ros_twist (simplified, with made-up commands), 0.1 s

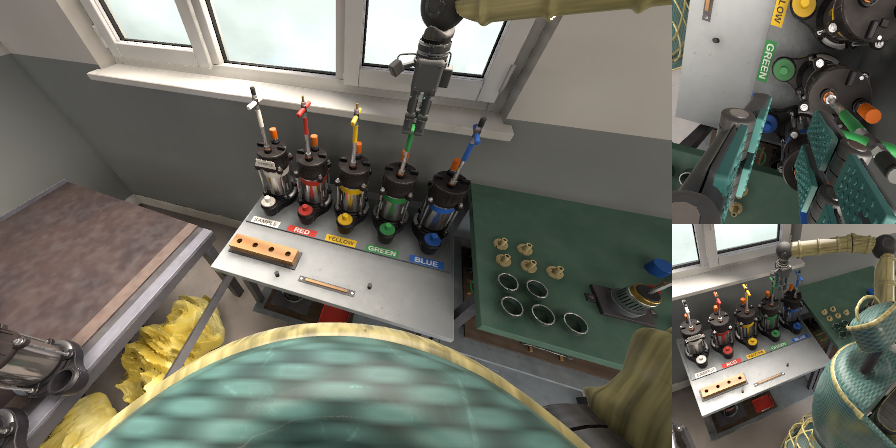R 722 -179 513, 0 0 -100, 97 -26 0, 32. Base. Camera 127 2 821, 64 2 -77, 3 -100 0

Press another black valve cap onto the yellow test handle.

twist: {linear: {x: -0.155, y: 0.049, z: -0.215}, angular: {x: 0.00, y: 0.00, z: 0.00}}
gripper: {position: 0.032}
cmd_vel: {linear: {x: 0.000, y: 0.000}, angular: {z: 0.00}}
